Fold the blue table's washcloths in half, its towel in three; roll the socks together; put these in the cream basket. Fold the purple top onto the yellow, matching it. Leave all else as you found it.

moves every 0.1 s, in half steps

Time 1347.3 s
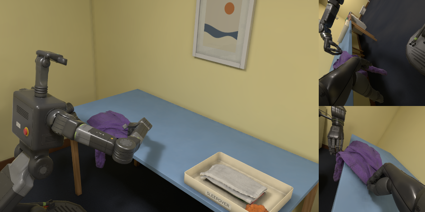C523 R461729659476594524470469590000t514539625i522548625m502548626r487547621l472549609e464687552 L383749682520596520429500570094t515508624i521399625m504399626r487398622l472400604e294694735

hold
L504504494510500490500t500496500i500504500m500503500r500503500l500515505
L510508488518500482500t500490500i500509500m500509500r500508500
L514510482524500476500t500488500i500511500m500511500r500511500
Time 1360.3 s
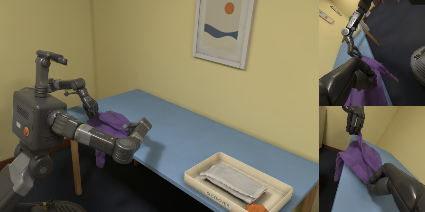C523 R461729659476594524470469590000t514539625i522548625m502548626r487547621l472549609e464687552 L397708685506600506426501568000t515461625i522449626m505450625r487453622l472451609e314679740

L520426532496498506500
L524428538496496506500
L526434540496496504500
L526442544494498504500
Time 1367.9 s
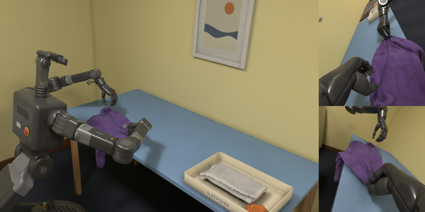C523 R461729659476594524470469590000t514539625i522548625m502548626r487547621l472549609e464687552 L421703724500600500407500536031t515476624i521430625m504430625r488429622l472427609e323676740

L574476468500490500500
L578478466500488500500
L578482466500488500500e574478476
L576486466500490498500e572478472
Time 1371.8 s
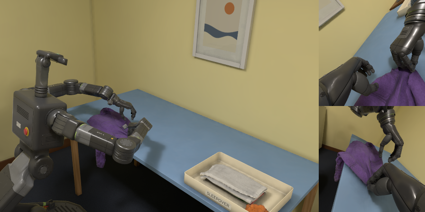C523 R461729659475594524470469590000t514539625i522548625m502548626r487547621l472549609e464687552 L456712687518598505403519482031t515476624i521430625m504430625r488429622l472427609e358675725

L484532468502474482500e506530494
L490536474502480484500e508532490
L494542478504484484500e508536488
L494550484504488486500
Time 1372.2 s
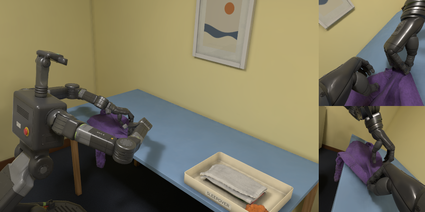C523 R461729659476594524470469590000t514539625i522548625m502548626r487547621l472549609e464687552 L455720683528595510410530470031t515476624i521430625m504430625r488429622l472427609e359681724

L496554486504492488500
L498536492502496492500
hold
hold
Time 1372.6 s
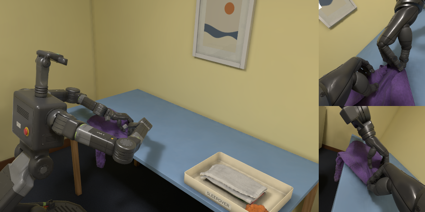C523 R461729659476594524470469590000t514539625i522548625m502548626r487547621l472549609e464687552 L455727681532594512412535468031t515476624i521430625m504430625r488429622l472427609e359688722

hold
L498498500
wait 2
Lt500497500i500501500m500503500r500504500l500503500
Lt500495500i500504500m500505500r500506500l500505500
Lr500506500l500505500
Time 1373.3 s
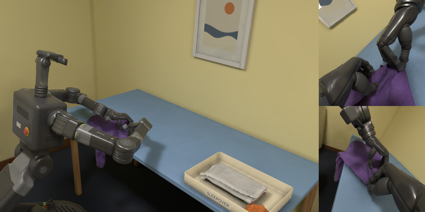C523 R461729659476594524470469590000t514539625i522548625m502548626r487547621l472549609e464687552 L455727681532594512412534468025t515473624i521432625m504433625r488434622l472431609e359688722

Lt500496500i500504500m500505500r500506499l500505500
Lt500496500i500504500m500505500r500506499l500505500
Lt500496500i500504500m500505500r500506500l500505500
Lt499496500i500504500m500505500l500505500
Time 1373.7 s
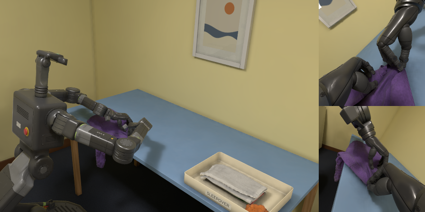C523 R461729659476594524470469590000t514539625i522548625m502548626r487547621l472549609e464687552 L455727681532594512412534468015t516468624i521437625m504439625r488441622l472437609e359688722

Lt499496500i500504500m500505500r500505500l500505500
Lt500496500i500504500m500505500r500506500l500505500
Lt500495500i500504500m500505500l500505500
Lt500495500i500504500m500505500r500505500l500505500
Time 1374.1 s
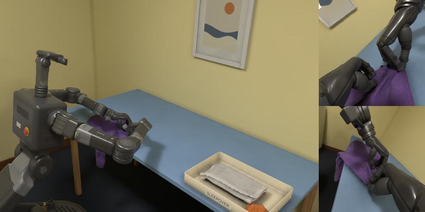C523 R461729659476594524470469590000t514539625i522548625m502548626r487547621l472549609e464687552 L455727681532594512412534468005t515463624i521442625m504445625r488447622l472443609e359688722

Lt500495500i500504500m500505500r500506500l500505500
Lt500495500i500504500m500505500l500505500
Lt500495500i500505500m500505500r500504500l500506500
Lt500495500i500505500m500505500
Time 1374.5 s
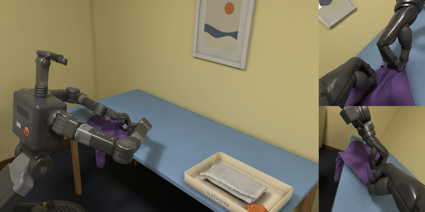C523 R461729659476594524470469590000t514539625i522548625m502548626r487547621l472549609e464687552 L455727681532594512412534468000t515459625i521446626m504451626r487452622l472450609e359688722

Lt500495500i500505500
Lt500494499i500506499
Lt500493497i499504498m500503498
Lt502479492i498512495m501506496
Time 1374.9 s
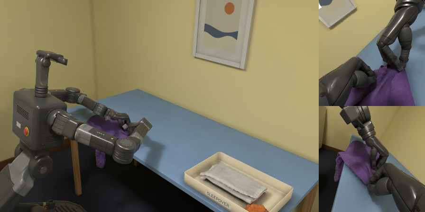C523 R461729659476594524470469590000t514539625i522548625m502548626r487547621l472549609e464687552 L455727681532594512412534468000t515458625i521450626m504453626r487453622l472451609e359688722

Lt503468486i498517493m501509495
Lt505464484i498518492m501509495
Lm501509495
Lt506466484
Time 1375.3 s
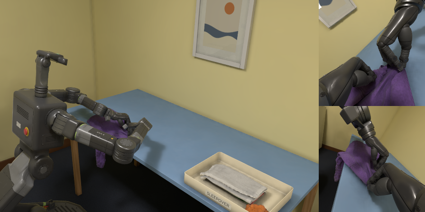C523 R461729659476594524470469590000t514539625i522548625m502548626r487547621l472549609e464687552 L455727681532594512412534468000t513453624i522450625m502453626r487453622l472451609e359688722

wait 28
L498498502
hold
hold
hold
hold
hold
L498498502
hold
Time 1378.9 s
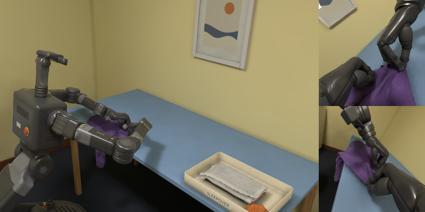C523 R461729659476594524470469590000t514539625i522548625m502548626r487547621l472549609e464687552 L455727682532594512412534468000t513452624i522451625m502453626r487453622l472451609e359688722

hold
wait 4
L504486502498502506500
L512472504498506510500
L516464504496508512500
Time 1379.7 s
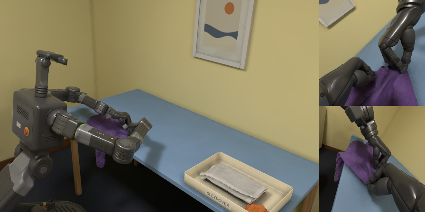C523 R461729659476594524470469590000t514539625i522548625m502548626r487547621l472549609e464687552 L457725682529595510410531469000t513452624i522451625m502453626r487453622l472451609e360686722

L514466506496508512500
L514464506496508512500
L514466506496508512500e514464496
L510478502498506508500t502505500i499499500m502496500r500496500l500496500
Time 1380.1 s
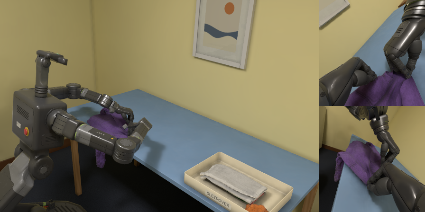C523 R461729659476594524470469590000t514539625i522548625m502548626r487547621l472549609e464687552 L460718683521598506406522473000t513452624i522451625m502453626r487453622l472451609e362679721

Lt501505500m501496500
hold
L496496502t500501499i500502499m500499500
Lt500498499
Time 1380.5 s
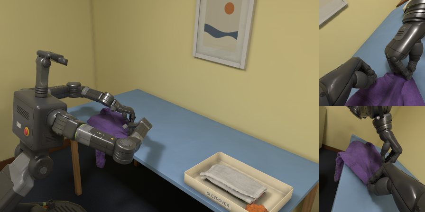C523 R461729659476594524470469590000t514539625i522548625m502548626r487547621l472549609e464687552 L460717683520598506406521474000t514457624i522449626m503450625r487449622l472447609e363678721

Lt501496499i500502500m500501500
Lt501496499
Lt501497499
Lt501499499
hold
Lm501501499
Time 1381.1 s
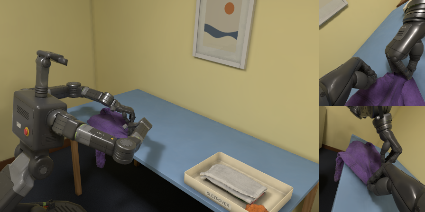C523 R461729659476594524470469590000t514539625i522548625m502548626r487547621l472549609e464687552 L460717683520598506406521474000t514457623i522449626m504450625r487449622l472447609e362678721

Lt501497499i500502499
Lt501496499
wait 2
L494498500500496500500t500499500i501500500m500499500r500498500l500498500
L492500500500494498500t500510501i500491501m500493500r499489501l499491501
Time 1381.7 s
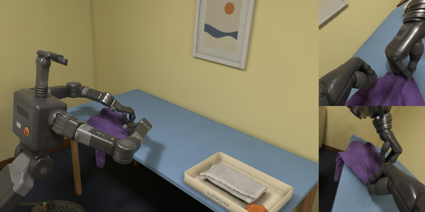C523 R461729659475594524470469590000t514539625i522548625m502548626r487547621l472549609e464687552 L460717683520598506406521473000t514457624i523449626m504449625r487449622l472447609e362678721

L490500498500492498500t500521501i501481501m500482502r500477501l499481501
L490502498500492498500t501522500i499478500m500481500r500482500l500480500
L490500496500492498500t500517499m500488499r501490499l501488499
L490502496500492498500t500509500i498492499m500491499r500494499l501492499
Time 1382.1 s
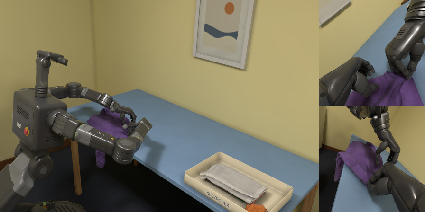C523 R461729659476594524470469590000t514539625i522548625m502548626r487547621l472549609e464687552 L458718683521598507408522468034t514478624i523427626m504431626r487429622l472427610e363679721

L492500498500492498500t501504500m500494500
L492502498500492500500
L490502498500490500500
L490502496502490498500
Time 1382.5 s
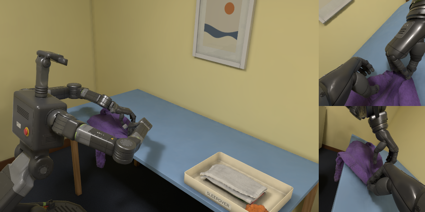C523 R461729659476594524470469590000t514539625i522548625m502548626r487547621l472549609e464687552 L457719683521597508410522464042t515482624i521425626m504425625r487424622l472423609e363680721

L490500496502492498500
L492500496500492498500
L490500498500492498500
L490500498500492498500
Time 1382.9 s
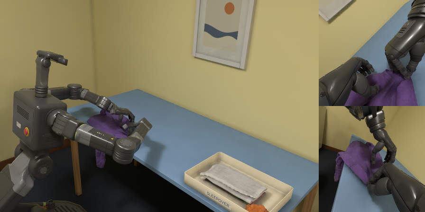C523 R461729659476594524470469590000t514539625i522548625m502548626r487547621l472549609e464687552 L456719682522597510413524458042t515482624i521425626m504425626r487424622l472423609e364680720

hold
hold
L498498500
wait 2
L494510498500498500500
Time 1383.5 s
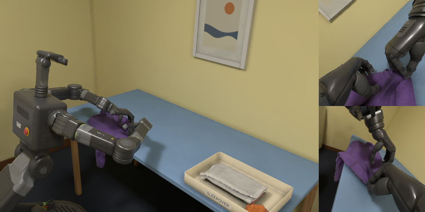C523 R461729659476594524470469590000t514539625i522548625m502548626r487547621l472549609e464687552 L455720682522597511414524456042t515482624i521425626m504425626r487424622l472423609e364681720

L492522496500496500500
L492530494500494500500e504512494
L492528494500494500500
L492528496500494500500
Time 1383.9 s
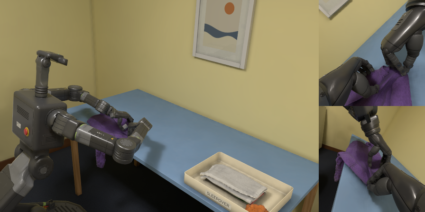C523 R461729659476594524470469590000t514539625i522548625m502548626r487547621l472549609e464687552 L454725681521597512415524453042t515482624i521425626m504425626r487424622l472423609e364683719

L490526496
L494516498500498500500
hold
hold
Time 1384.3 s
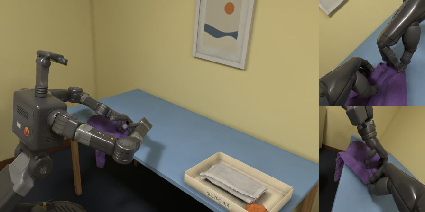C523 R461729659476594524470469590000t514539625i522548625m502548626r487547621l472549609e464687552 L453729681521597512416524451041t515481624i521425626m504425626r487424622l472423609e364685718

hold
L496500498500500502500t500495501i500506500m500505500r500506500l500504500
L494500498
L494500498500500502500i500506500m500506500r500506500l500504500
L494500498498500502500t500495500i500506500m500506500r500506500l500504500
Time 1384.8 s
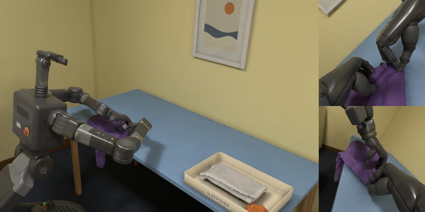C523 R461729659476594524470469590000t514539625i522548625m502548626r487547621l472549609e464687552 L453729680519597512416523451032t515477625i521430626m504430626r487430622l472426609e365685718

L494500498t500495500i500506500m500506500r500506500l500505500
L494500498498500502500t500495500i500506500m500506500r500506500l500505500
L494498498t500495500i500506500m500506500r500506500l500505500
L494498498500500502500t500495500i500506500m500506500r500506500l500505500
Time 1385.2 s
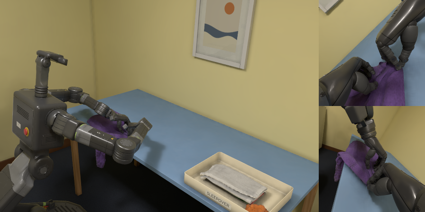C523 R461729659475594524470469590000t514539625i522548625m502548626r487547621l472549609e464687552 L452729680518598510415521451019t515471625i521437626m504437626r487437622l472432609e365685718

L494498496500500502500t500495500i500507500m500506500r500506500l500505500
L494498496498500502500t500494500i500507500m500506500r500506500l500506500
L494498498498500502500t500494500i500507500m500506500r500506500l500506500
L492498498t500494499i500507499m500506499r500506500l500506500
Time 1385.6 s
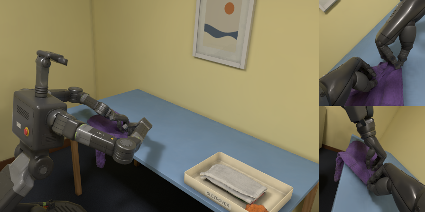C523 R461729659475594524470469590000t514539625i522548625m502548626r487547621l472549609e464687552 L451729679516598510415519451005t515465625i521445626m504445626r487445622l472439609e365685718

L492498498498500502500t500494499i500508498m500506499r500506499l500506500
L494498498t500494500m500506500r500506499l500506500
Lm500505500l500506500
Lt500493500l500506500
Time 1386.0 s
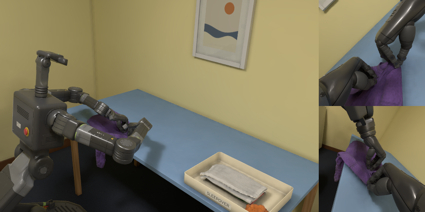C523 R461729659476594524470469590000t514539625i522548625m502548626r487547621l472549609e464687552 L450729679515598509415517451000t515462626i522449626m504450626r487452621l472447610e364685718

Lt500490497i499505498m500503498
Lt502478491i498512495m501507496
Lt504468484i497518492m501510494
Lt504465483i497519492m501511495
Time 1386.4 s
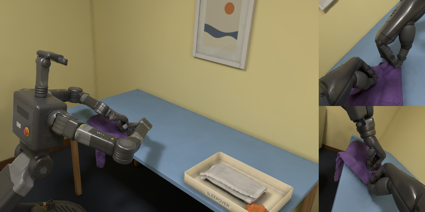C523 R461729659476594524470469590000t514539625i522548625m502548626r487547621l472549609e464687552 L450729679515598509415517451000t515460625i522449626m503451626r487453621l472451610e364685718

hold
Lt504468484
Lt504467484i496519491m503509495
L502490502500502502500
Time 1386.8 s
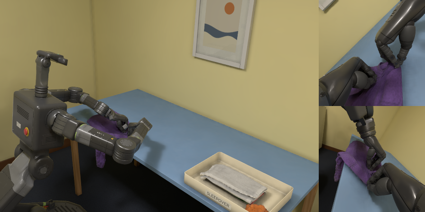C523 R461729659476594524470469590000t514539625i522548625m502548626r487547621l472549609e464687552 L450729679515598509415517451000t515459625i522450626m503453626r487453621l472451610e364685718

L512476506500508502500
L520464510498512502500i496519491
L522460512498514502500
L522460512498516502500m500511494e502470504
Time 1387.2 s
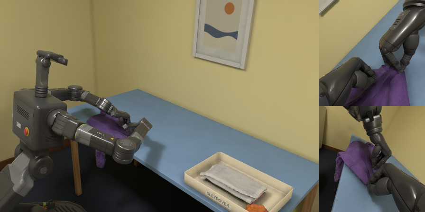C523 R461729659475594524470469590000t514539625i522548625m502548626r487547621l472549609e464687552 L454724680514599507411515456000t516458625i522449626m505451626r487453621l472451610e365682719

L524458512498516502500
L518466510500512502500
L508482504500506500500
hold
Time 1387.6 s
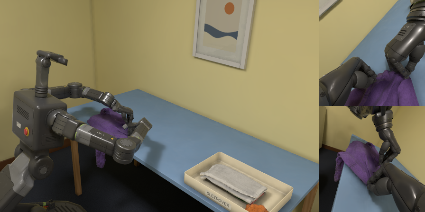C523 R461729659476594524470469590000t514539625i522548625m502548626r487547621l472549609e464687552 L458718682513599505408514464000t515458625i522449626m503452626r487453621l472451610e365678719

hold
hold
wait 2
L514490506498506504500
L532484514498514508500
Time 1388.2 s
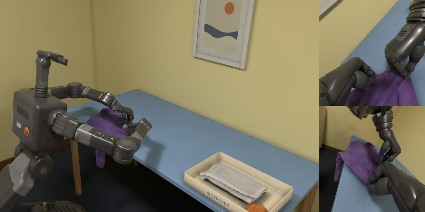C523 R461729659476594524470469590000t514539625i522548625m502548626r487547621l472549609e464687552 L459718682512599505407513465000t515458625i522449626m503452626r487453621l472451610e365677719

L542482516498518510500
L540488514496518508500
L538492514496516508500
L536496514498516508500
